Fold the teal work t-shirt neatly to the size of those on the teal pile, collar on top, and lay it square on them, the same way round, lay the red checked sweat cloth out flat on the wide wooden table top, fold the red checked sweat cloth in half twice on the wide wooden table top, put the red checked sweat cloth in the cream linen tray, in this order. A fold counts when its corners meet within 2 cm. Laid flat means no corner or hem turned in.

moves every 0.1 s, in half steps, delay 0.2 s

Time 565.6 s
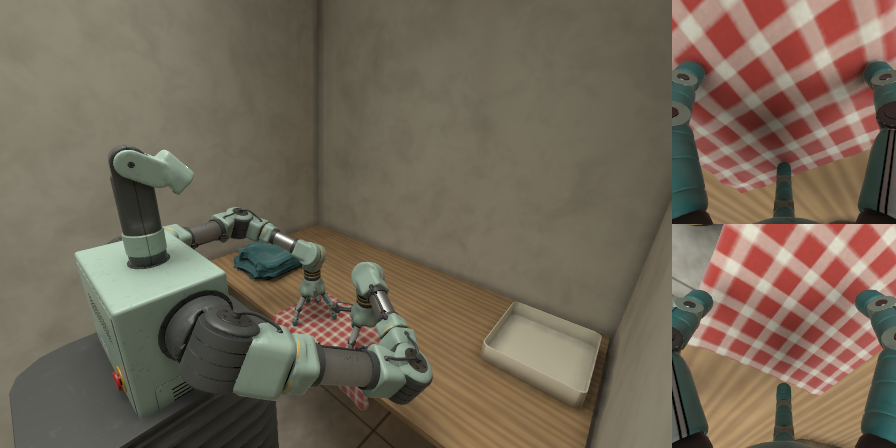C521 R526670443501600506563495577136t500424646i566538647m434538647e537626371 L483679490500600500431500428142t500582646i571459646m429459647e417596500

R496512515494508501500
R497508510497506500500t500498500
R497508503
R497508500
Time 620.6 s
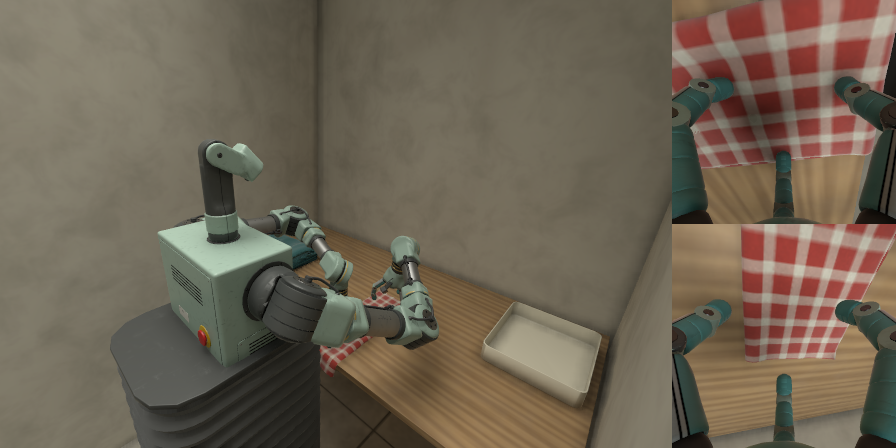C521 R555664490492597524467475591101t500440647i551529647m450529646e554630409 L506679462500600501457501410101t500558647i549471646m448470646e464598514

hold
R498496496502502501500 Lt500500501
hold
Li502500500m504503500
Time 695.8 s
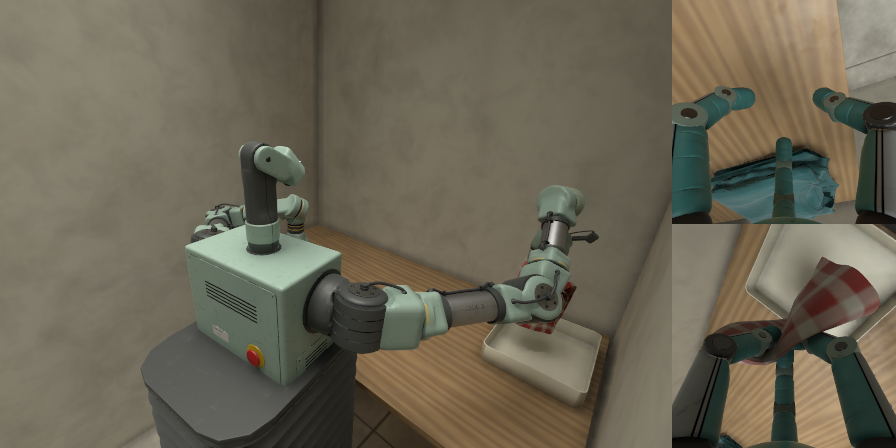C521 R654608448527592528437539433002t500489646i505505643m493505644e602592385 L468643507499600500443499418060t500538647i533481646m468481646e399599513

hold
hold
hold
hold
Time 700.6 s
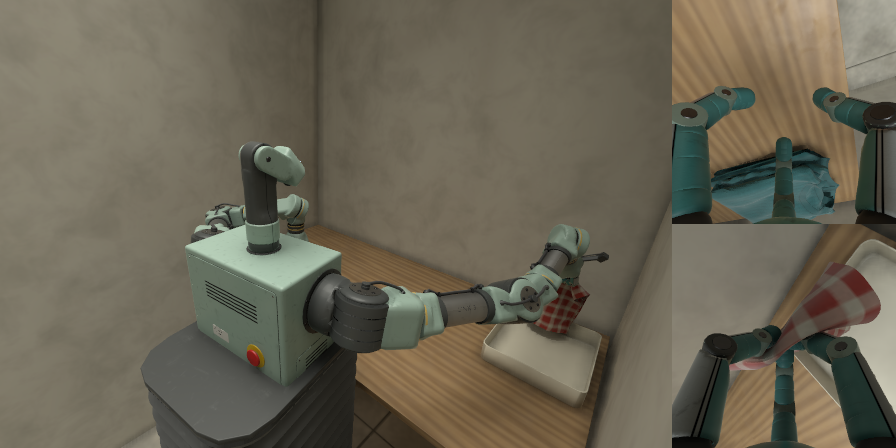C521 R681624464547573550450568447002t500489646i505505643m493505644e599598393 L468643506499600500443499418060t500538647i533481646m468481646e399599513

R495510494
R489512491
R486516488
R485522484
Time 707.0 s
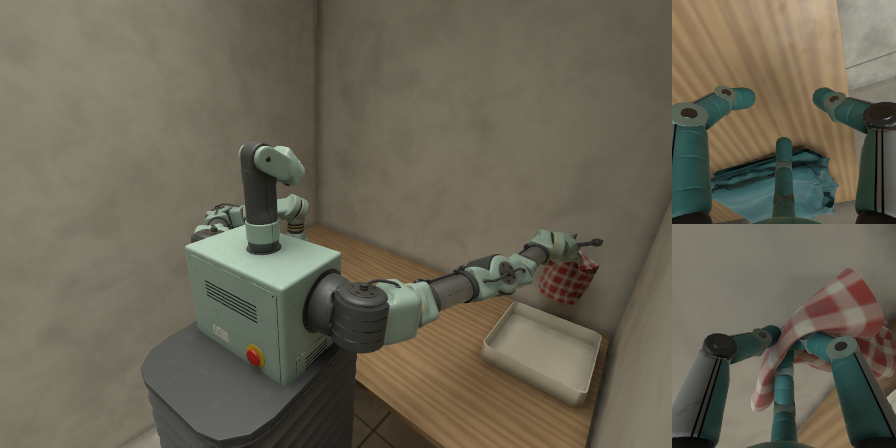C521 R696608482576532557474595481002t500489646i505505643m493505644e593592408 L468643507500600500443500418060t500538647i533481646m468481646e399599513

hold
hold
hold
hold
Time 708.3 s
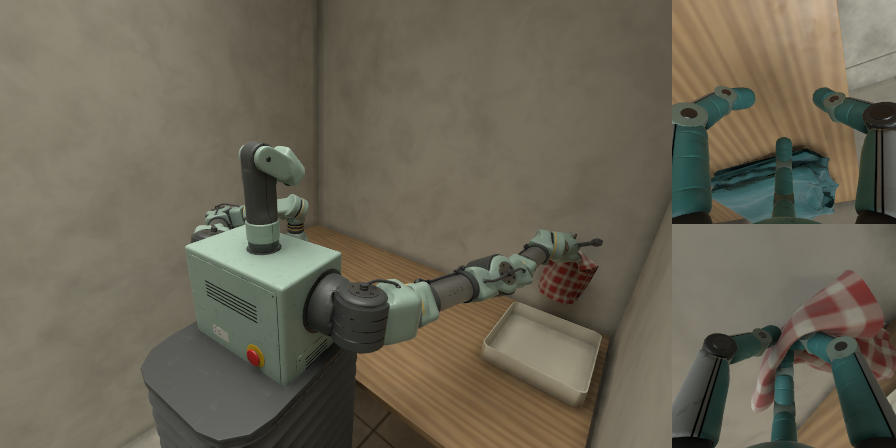C521 R696608482576532557474595481002t500489646i505505643m493505644e593592408 L468643507499600500443499418060t500538647i533481646m468481646e399599513

R490538498
R490538498503504497500
R490538498503504497500
R490538498503506497500
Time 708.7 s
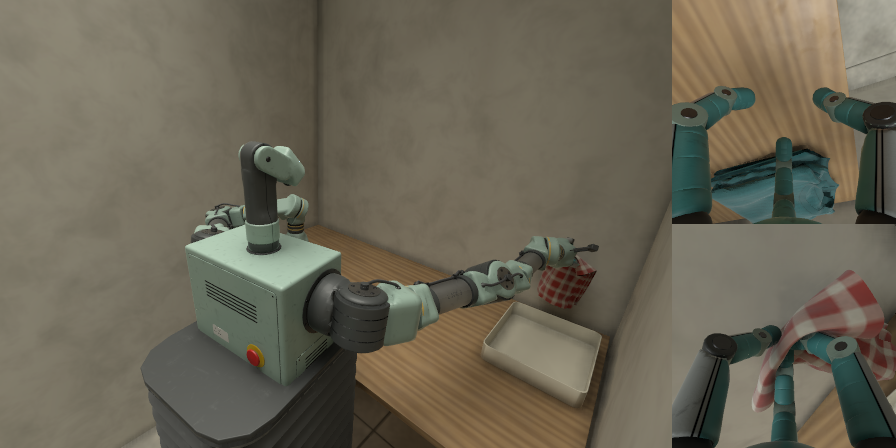C521 R696613482578530555476595482002t500489646i505505643m493505644e592597408 L468643507500600500443499418060t500538647i533481646m468481646e399599513

R490538495503506497500
R489536497503506497500
R489530497502504496500
R489522494502504496500
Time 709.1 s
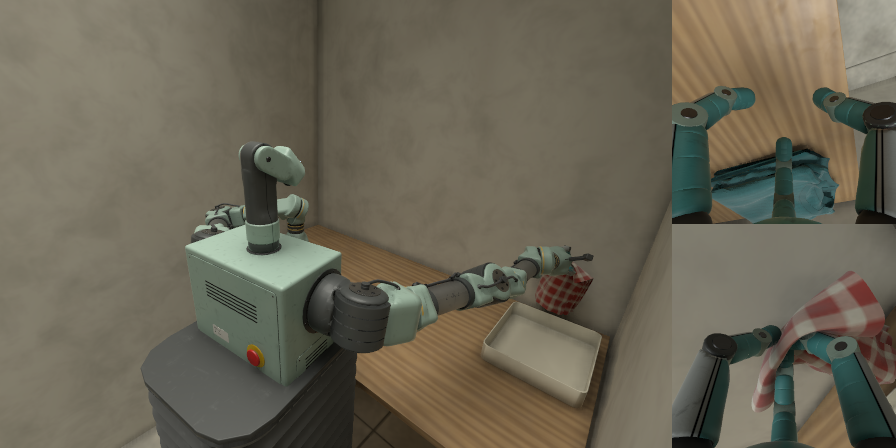C521 R696620483580528553476596484002t500489646i505505643m493505644e591599410 L468643507499600500443499418060t500538647i533481646m468481646e399599513

R490512493e495506510
hold
hold
hold
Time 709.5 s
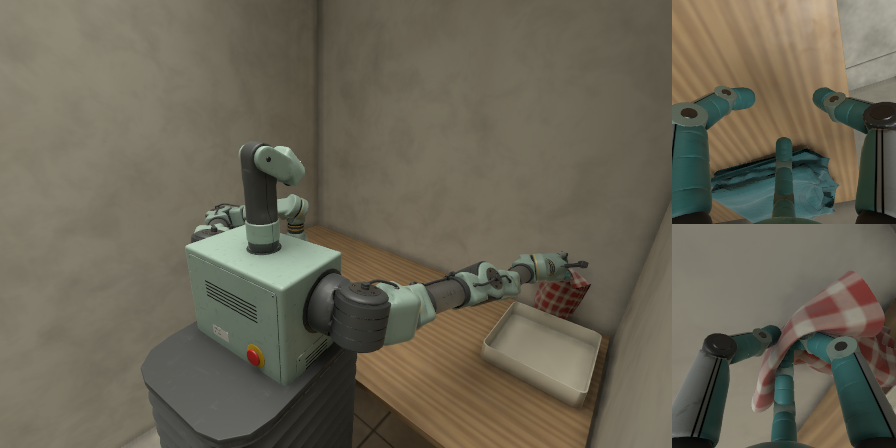C521 R695625483581526552478596486002t500489646i505505643m493505644e589600413 L468643507499600500443499418060t500538647i533481646m468481646e399599513

hold
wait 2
Re494494511
R490496493499500501500
R491498490500498503500e509520478
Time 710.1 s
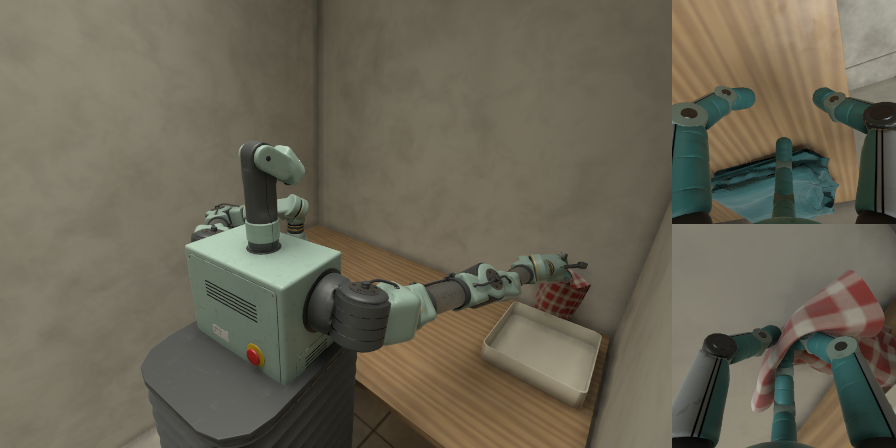C521 R695626483582526552478596486002t500489646i505505643m493505644e589601412 L468643507499600500443499418060t500538647i533481646m468481646e399599513

R485500481497498506500
R481506471495496507500
R475508464494496508500
R471510456494494508500
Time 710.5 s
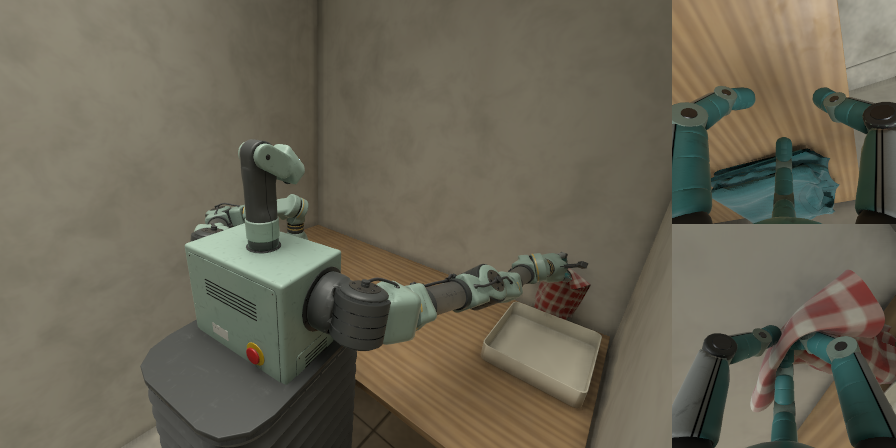C521 R695626482581528552477596485002t500489646i505505643m493505644e591603409 L467643507500600500443499418060t500538647i533481646m468481646e399599513

R465514453493494510500
R464514452491492511500
R462516453490492512500
R462516453490492512500
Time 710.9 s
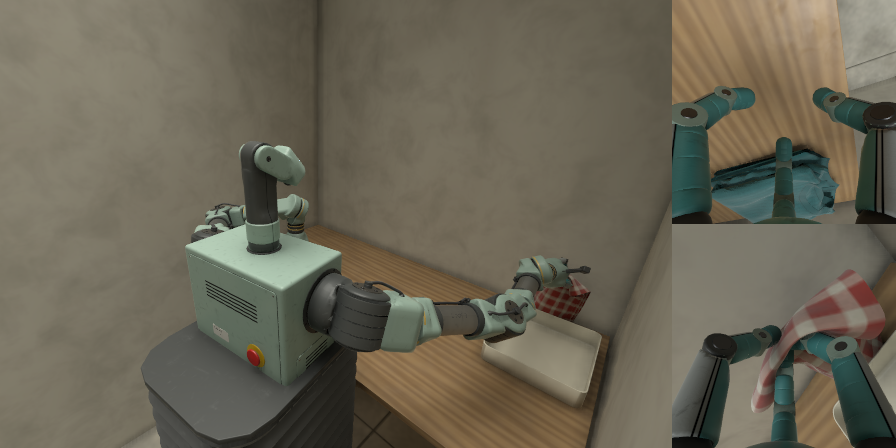C521 R691628476578534553472594481002t500489646i505505643m493505644e595613394 L468643506500600500443500418060t500538647i533481646m468481646e399599513

R462518456490492512500
R462520456490494512500
R464522457490494512500
R464524457490494512500
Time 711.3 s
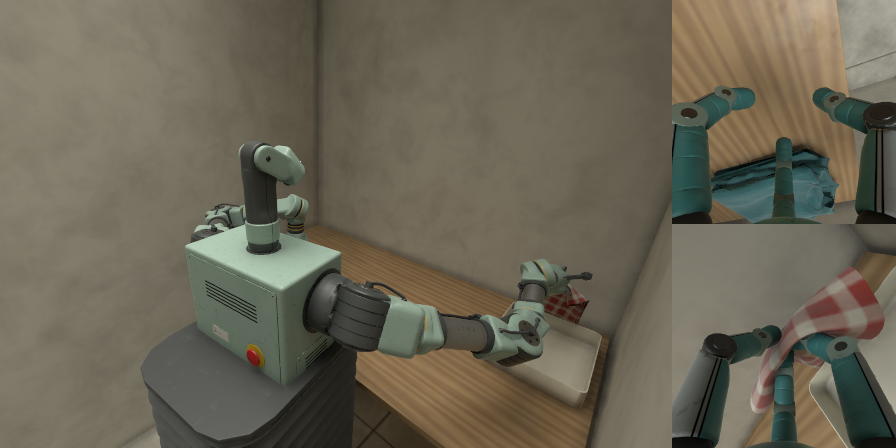C521 R685632468573542554467591474002t500489646i505505643m493505644e598617382 L468643507499600500443499418060t500538647i533481646m468481646e399599513

R465524459492492512500
R465526459491492514500
R466526460491492514500
R466528460490494512500
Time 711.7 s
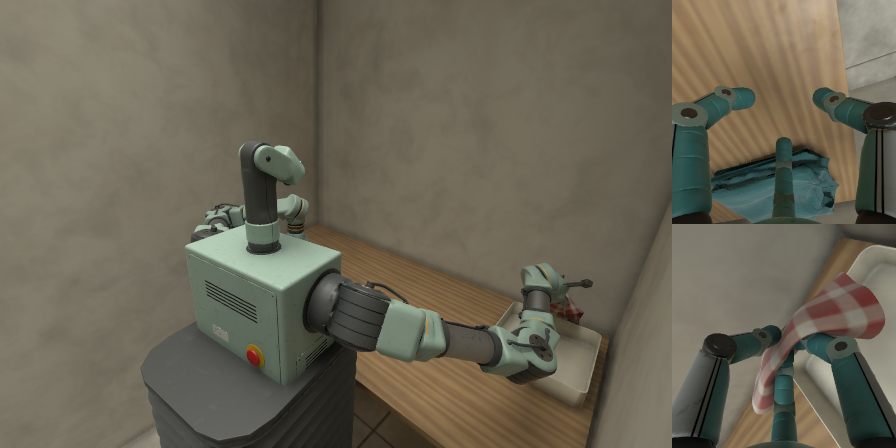C521 R679637462568550553461586468002t500489646i505505643m493505644e599618373 L468643507499600500443499418060t500538647i533481646m468481646e399599513

R465528462491494511500
R466530460490494512500
R468528465491494511500e498508474
R472526469491494511500e498506480
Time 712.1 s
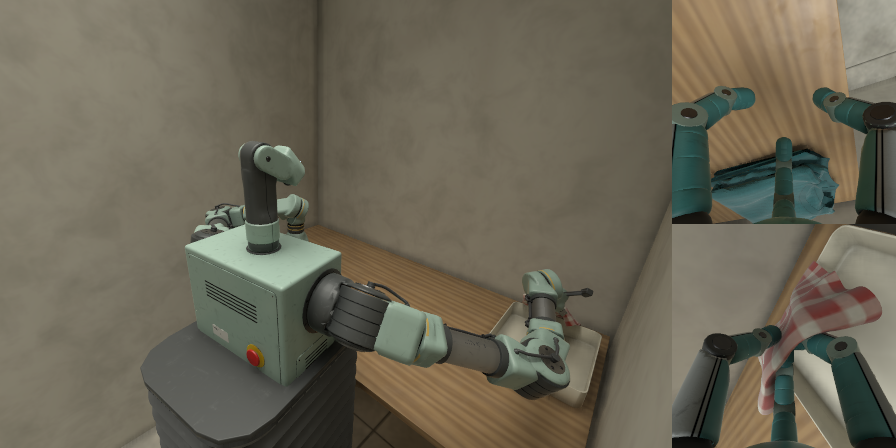C521 R673642455562558553457582462002t500489646i505505643m493505644e599618365 L468643506499600500443499418060t500538647i533481646m468481646e399599513

R476522476494494508500
R482516481495496507500
R486510488496498504500
hold
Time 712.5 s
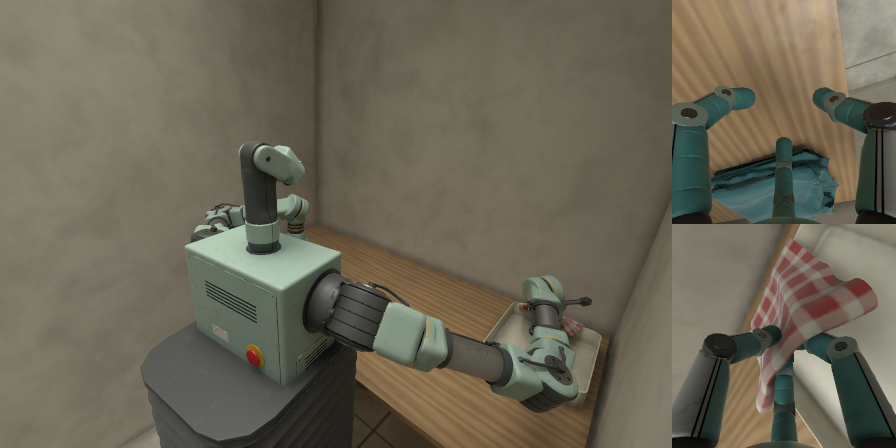C521 R668647450556564552453577456002t500489646i505505643m493505644e599619359 L468643506499600500443500418060t500538647i533481646m468481646e399599513

R496500496499500501500
R497496497
hold
hold
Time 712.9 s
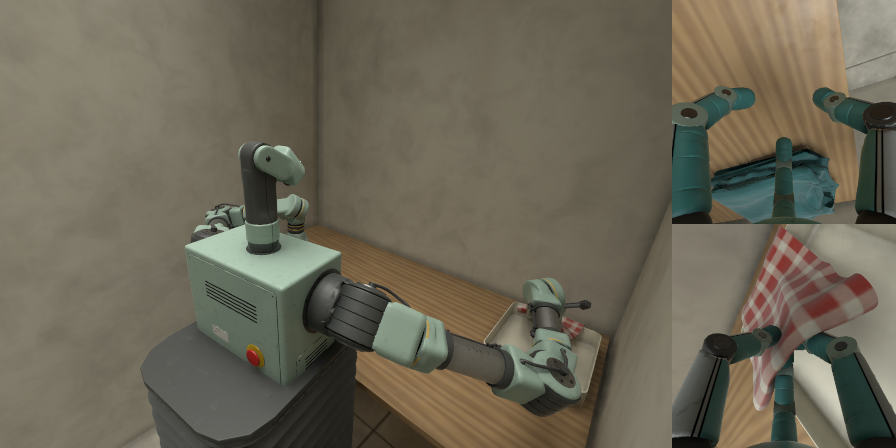C521 R667649449555566551452575455002t500489646i505505643m493505644e599619358 L468643506499600500443499418060t500538647i533481646m468481646e399599513

hold
R496500498
R494502497499500501500
R493508495496500504500
R492512494494500505500
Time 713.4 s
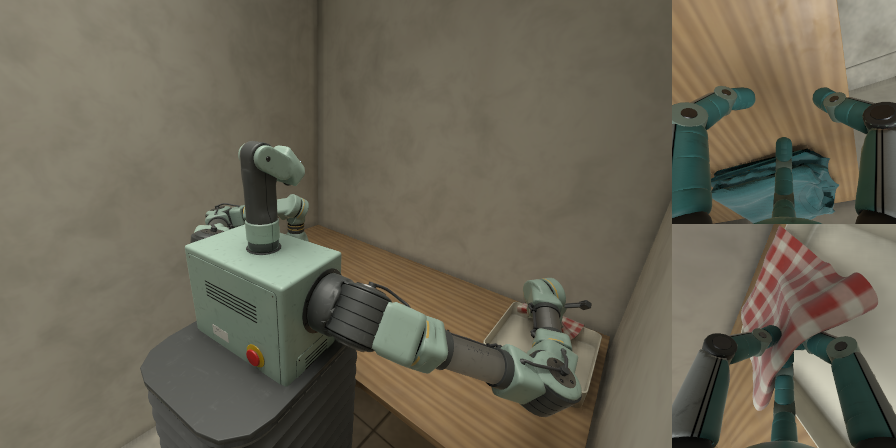C521 R667649448554566552452575455002t500489646i505505643m493505644e599619358 L468643506499600500443500418060t500538647i533481646m468481646e399599513

R489518491491498508500
R488522490491498508500m509494494
R488524487490498509500
R486524488490500509500
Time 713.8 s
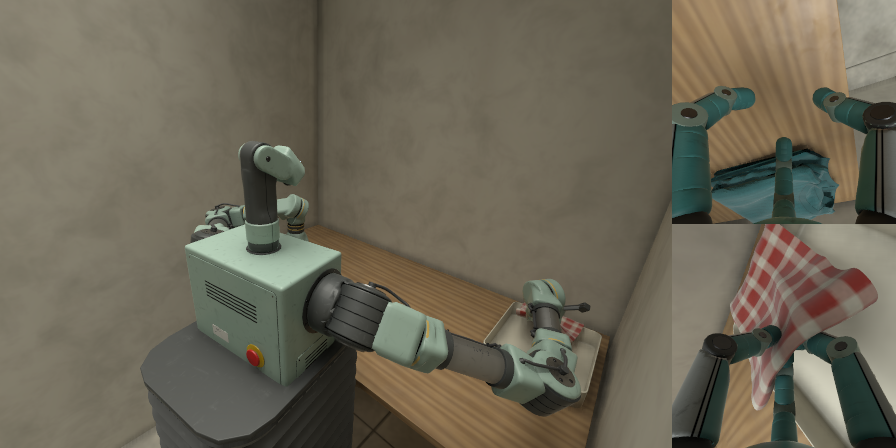C521 R666652447552570549449571452002t500489646i505505643m493505644e599619358 L468643506499600500443500418060t500538647i533481646m468481646e399599513

R485526487488500511500
R485524487490500512500
R484524485490500512500
R484522485491500511500
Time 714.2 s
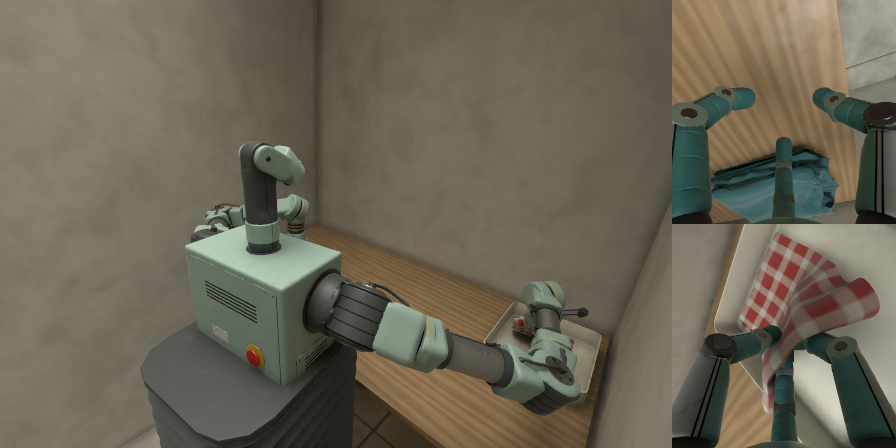C521 R664657445547576545445565447002t500489646i505505643m493505644e599619359 L468643506499600500443500418060t500538647i533481646m468481646e399599513

R482522484490500509500
R481520482490498509500
R480520481490498509500
R480518481488498511500
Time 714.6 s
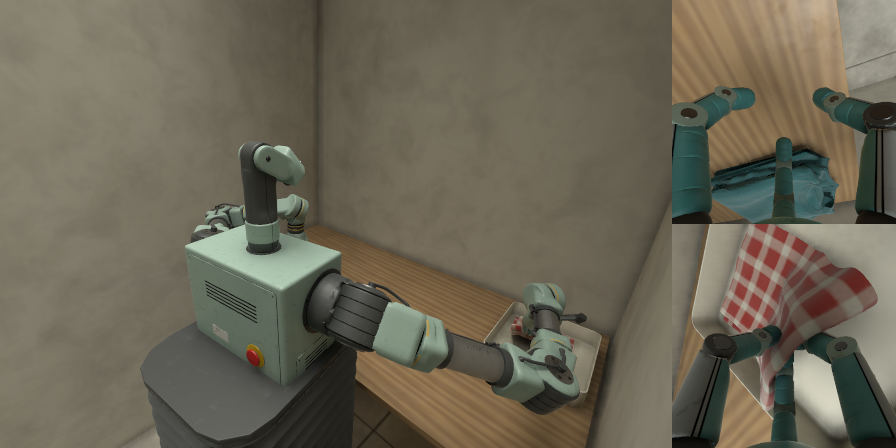C521 R661662443542581541441558444002t500489646i505505643m493505644e599619359 L468643506499600500443499418060t500538647i533481646m468481646e399599513

R478516479488500511500
R480514478488500511500
R477510478490500509500
R478508476491500511500
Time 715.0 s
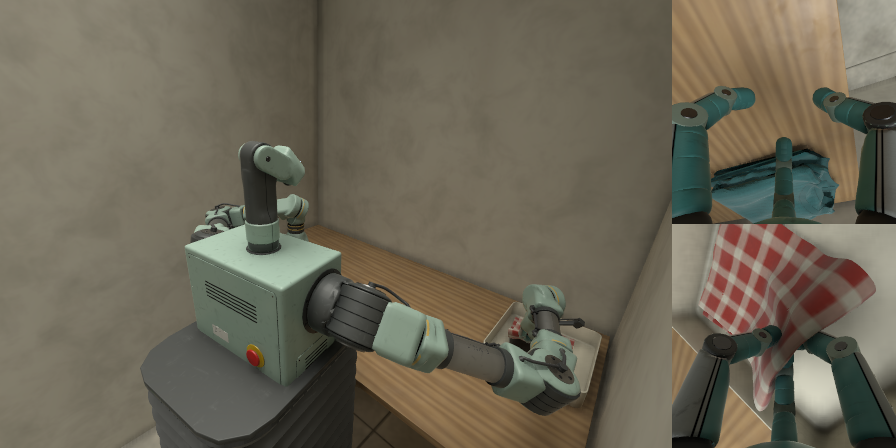C521 R658666440537586536438551440002t500489646i505505643m493505644e599618359 L468643506499600500443500418060t500538647i533481646m468481646e399599513

R478506479493500510500
R482504481491500508500
R485502487493500507500
R489500488
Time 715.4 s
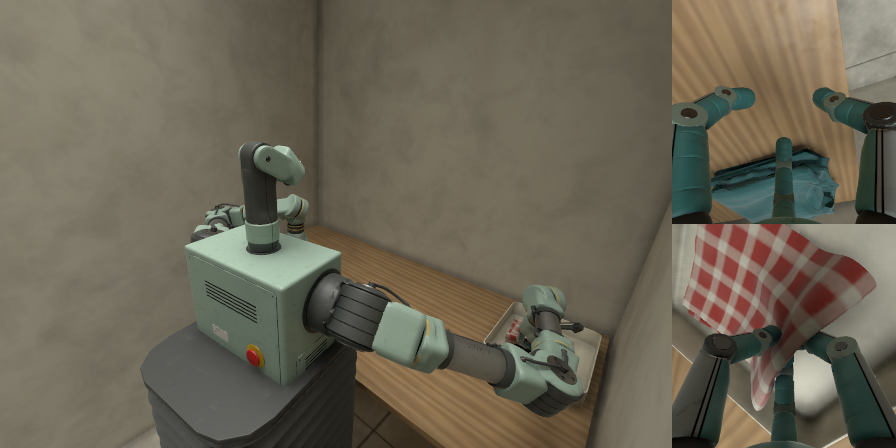C521 R654668436531590531436544437002t500489646i505505643m493505644e599618357 L468643506499600500443499418060t500538647i533481646m468481646e399599513

hold
R496498496
hold
hold
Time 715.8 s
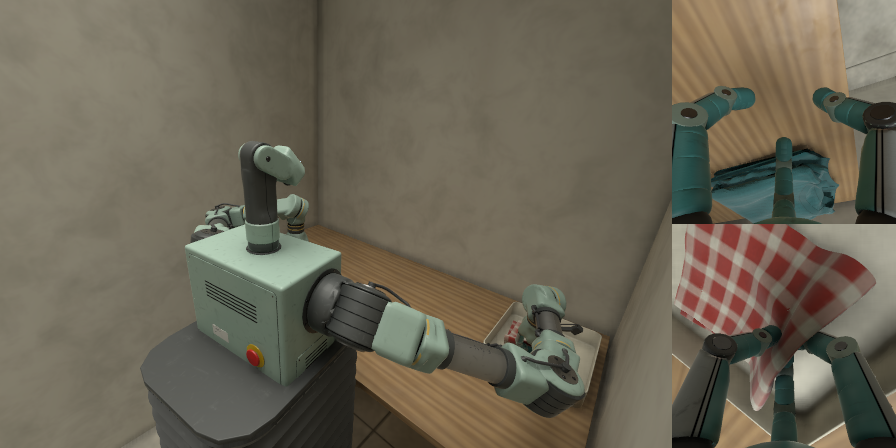C521 R653669434529591529435541436002t500489646i505505643m493505644e599617357 L468643507499600500443499418060t500538647i533481646m468481646e399599513

hold
R496498498
R493500495
R492504494
R492508491499500501500
R491510490
R491512490
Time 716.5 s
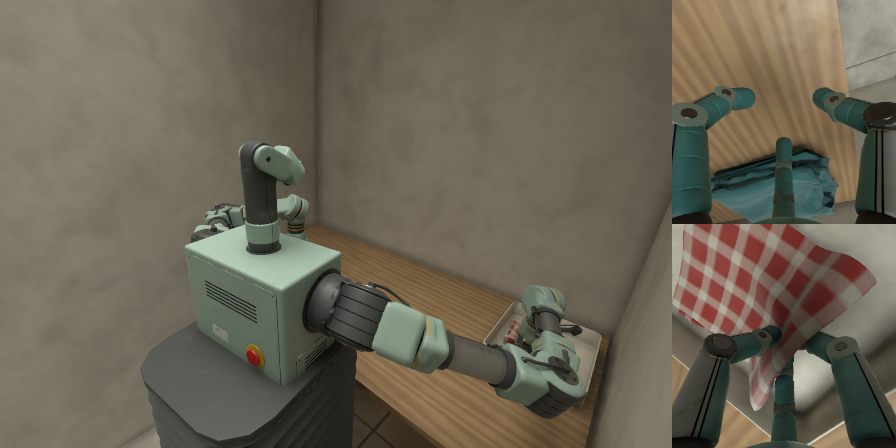C521 R652669434529591529435541436002t500489646i505505643m493505644e599617356 L468643506499600500443499418060t500538647i533481646m468481646e399599513

R492514491
R493514493
R495516494499500501500
R493516495
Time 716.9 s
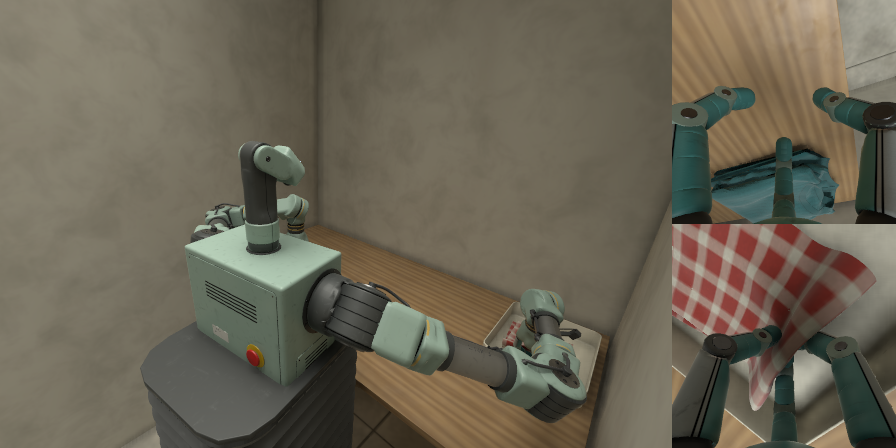C521 R651672433528592528434540436002t500489646i505505643m493505644e599618355 L468643506499600500443499418060t500538647i533481646m468481646e399599513

R494514497
R496510498
R497504497
hold
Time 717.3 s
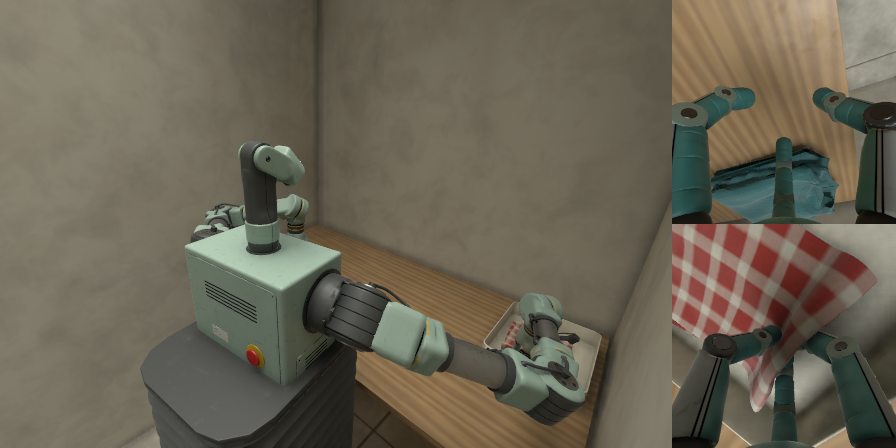C521 R650675432528592527434539436002t500489646i505505643m493505644e598619355 L468643506499600500443499418060t500538647i533481646m468481646e399599513

hold
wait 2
R497498500499500501500t500506497i497496498m505496497
Rt500498499i506501501m496501500
R497496500497500503500t500495501i509503503m493503502
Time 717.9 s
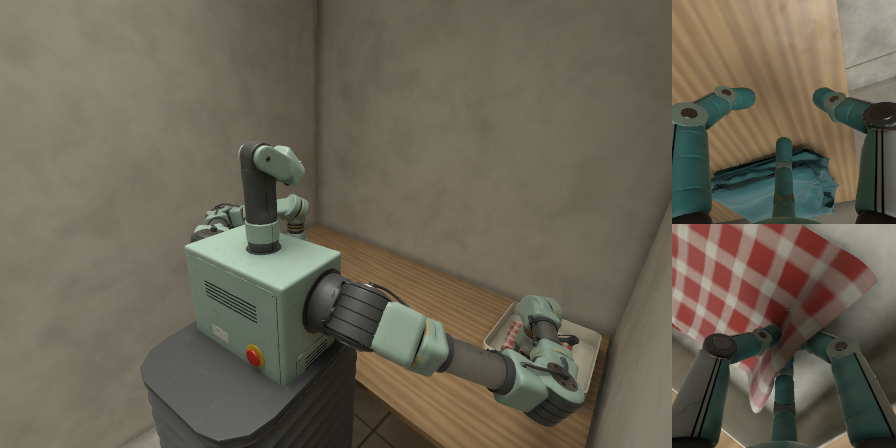C521 R650676432528592527434539436002t500489646i505505643m493505644e598620354 L468643506499600500443500418060t500538647i533481646m468481646e399599513

R497496497497500503500t500489501i514506503m487507502
R497496497496500504500t500494501i509504502m492504502
R497498497496500504500t500492500i509505501m491505501
R496496498494500505500t500497500i504502500m496502500
